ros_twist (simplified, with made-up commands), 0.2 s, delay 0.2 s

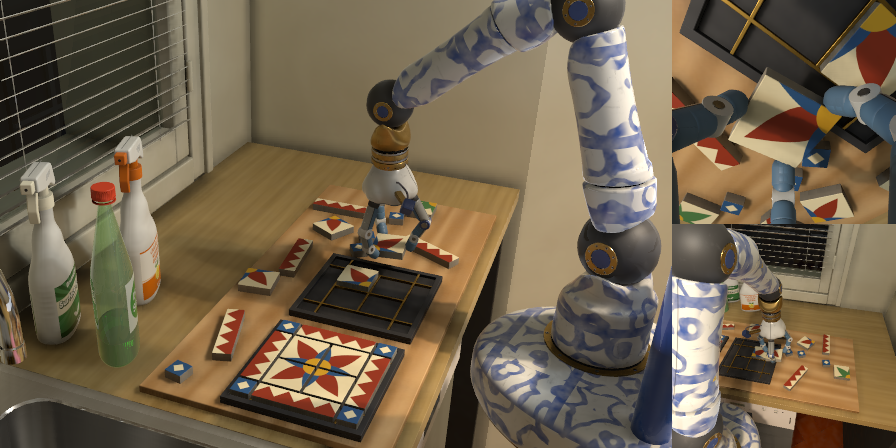R 430 2 73, -2 -8 -100, 95 32 -5, 59, tips 0 -35 146, 34 18 146, -34 19 147. Base. Camera -154 1077 725, 48 -75 -45, -83 -56 4

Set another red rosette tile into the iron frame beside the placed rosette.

twist: {linear: {x: -0.051, y: 0.066, z: -0.037}, angular: {x: 0.00, y: 0.01, z: -0.11}}
gripper: {position: 0.044}
thumb: {thumb_x: 0.000, thumb_y: 0.000, thumb_z: 0.000}
index: {index_x: 0.000, index_y: 0.000, index_z: 0.000}
middle: {middle_x: 0.000, middle_y: 0.000, middle_z: 0.000}
cmd_vel: {linear: {x: 0.000, y: 0.000}, angular: {z: 0.00}}
